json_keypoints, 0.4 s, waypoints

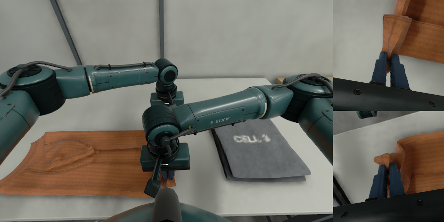R 296 -5 928, 0 -9 -100, -1 100 -9, 6. L 511 -8 930, 2 -6 -100, 1 100 -6, 8. Base. Head 0 42. Camera 113 0 1337, 74 0 -67, 0 -100 0
{"right": {"points": [296.4, 5.0, 1047.8, 295.9, -18.3, 929.3, 295.7, 7.8, 927.1]}, "left": {"points": [508.8, -0.2, 1049.8, 511.2, 6.1, 929.1, 511.0, -22.1, 930.9]}, "base": [0.0, 0.0, 0.000], "head": [0.001, 0.734]}

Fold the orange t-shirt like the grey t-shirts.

{"right": {"points": [296.7, 54.3, 1088.3, 296.1, 24.3, 971.3, 295.9, 51.6, 967.6]}, "left": {"points": [509.0, 49.6, 1089.5, 510.8, 49.3, 968.8, 510.6, 22.2, 971.9]}, "base": [-0.1, 0.2, 0.000], "head": [0.001, 0.735]}
